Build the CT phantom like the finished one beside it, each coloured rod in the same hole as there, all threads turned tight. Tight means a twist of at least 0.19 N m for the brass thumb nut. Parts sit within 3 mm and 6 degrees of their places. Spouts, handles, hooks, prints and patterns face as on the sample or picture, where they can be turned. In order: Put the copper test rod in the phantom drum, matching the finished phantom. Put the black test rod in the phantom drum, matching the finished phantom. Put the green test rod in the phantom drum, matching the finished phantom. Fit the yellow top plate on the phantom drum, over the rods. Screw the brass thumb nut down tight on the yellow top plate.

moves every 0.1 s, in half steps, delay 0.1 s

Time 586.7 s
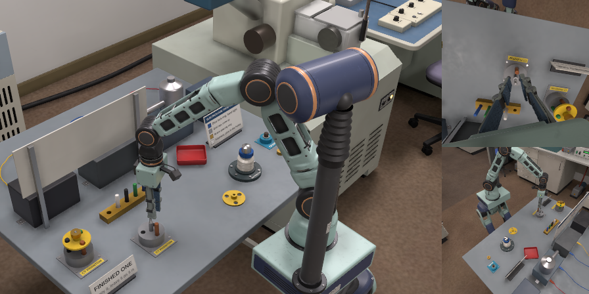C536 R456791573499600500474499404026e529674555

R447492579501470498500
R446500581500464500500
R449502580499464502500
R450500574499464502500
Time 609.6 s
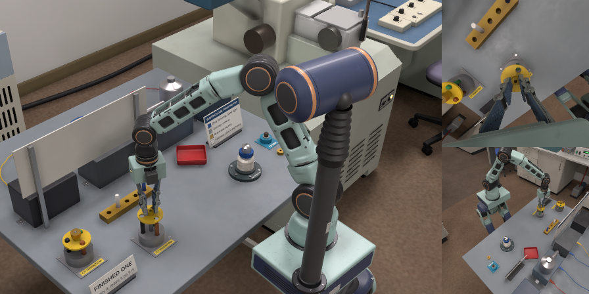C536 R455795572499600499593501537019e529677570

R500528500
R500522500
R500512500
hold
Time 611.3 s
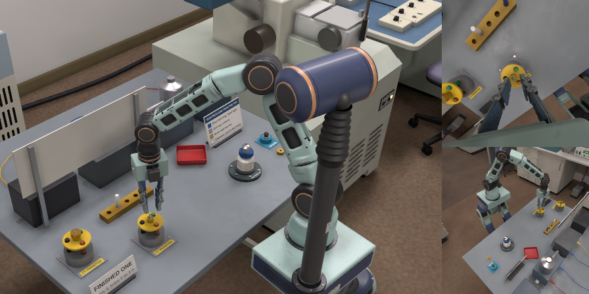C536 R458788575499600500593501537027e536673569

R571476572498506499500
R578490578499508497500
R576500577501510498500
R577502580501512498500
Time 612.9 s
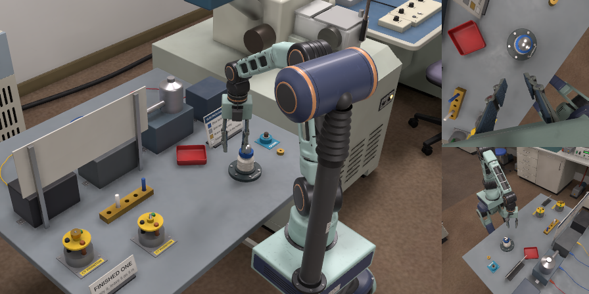C536 R523784644499600499600501498047e563670579

R575500579501516498500
R577500580501516498500
R578500578503516499500
R578502578502516501500e513526544
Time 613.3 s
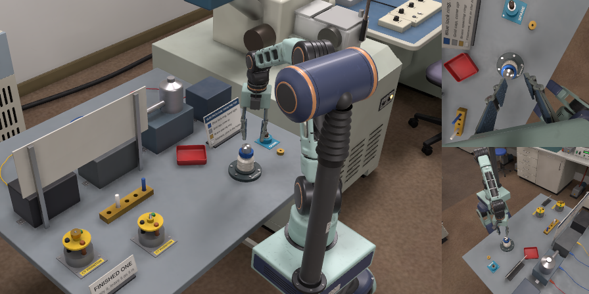C536 R539784661499600499599500486047e566674589

R575510579500514500500
R574522577501514498500
R569542571501514498500
R560560562503512499500
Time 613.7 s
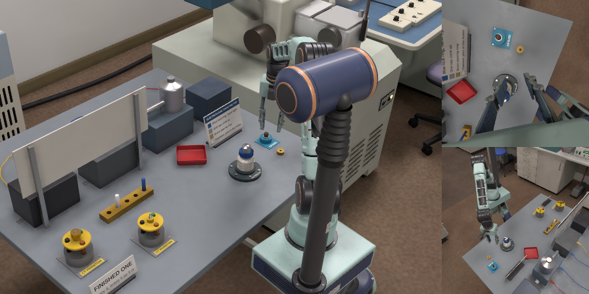C536 R555787678499600499597500475047e570683601

R544576546503510499500
R530584531503510499500
R515576518502508501500
R508562509502506501500
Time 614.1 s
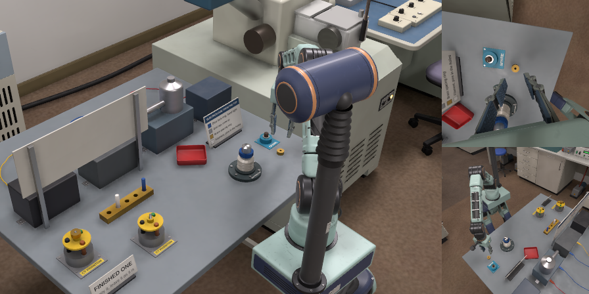C536 R564803687500600499595500467047e572693611

R503542503
R500526500
R498510499
hold
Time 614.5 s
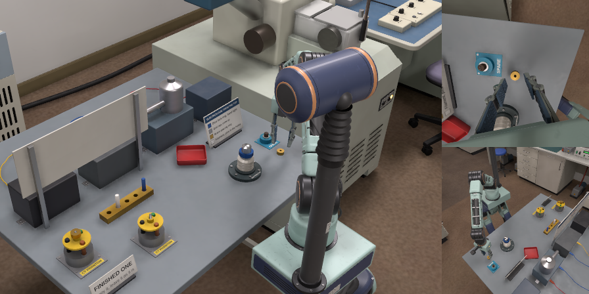C536 R565811688499600499594500465047e572695614

R500500500
hold
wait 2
R500510500
R498524499
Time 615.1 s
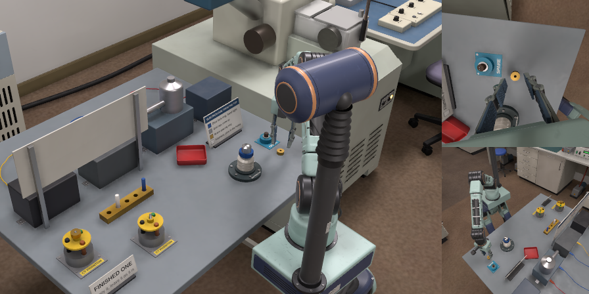C536 R565812688499600500594500466047e572696614

R498536499
R499538502
R499530502
R500520500
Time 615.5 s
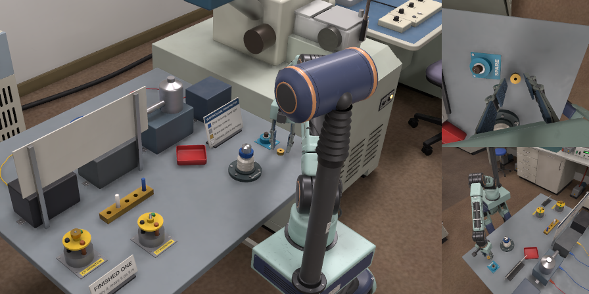C536 R564819688499600499594500466047e572699617

R500510500
hold
hold
R500498500500500500460
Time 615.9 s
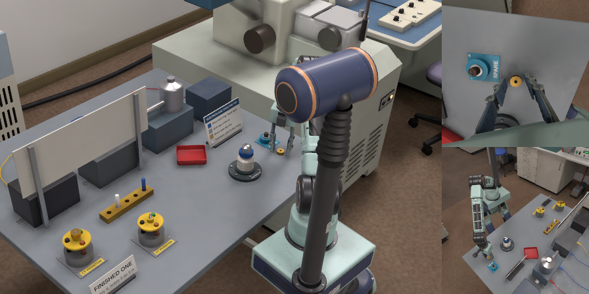C536 R564821688499600500594500466047e572700617

R500498500500500500460
R500500500500500500460
R500500500500500500466
hold
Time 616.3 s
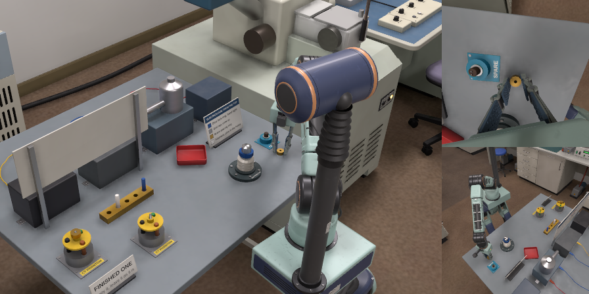C536 R564821688499600500594500466028e572700617

hold
hold
hold
R500486500
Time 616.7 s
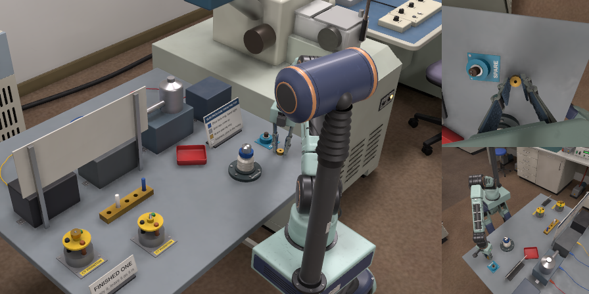C536 R564821688499600500594500466027e572700617

R500468500500496500500
R499440497500492500500
R497416495500488500500
R487400487500484500500
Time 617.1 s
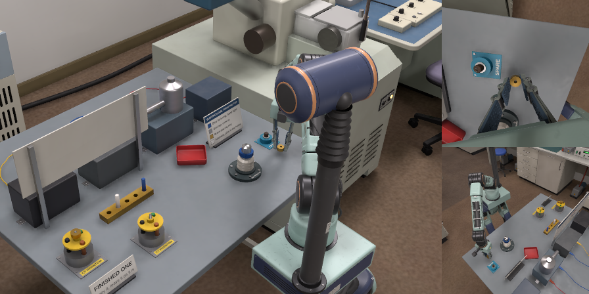C536 R564812688500600500595500469027e573694612

R478398478498480499500
R464406463498478499500
R450420448498478499500e479448443
R437442435498478499500
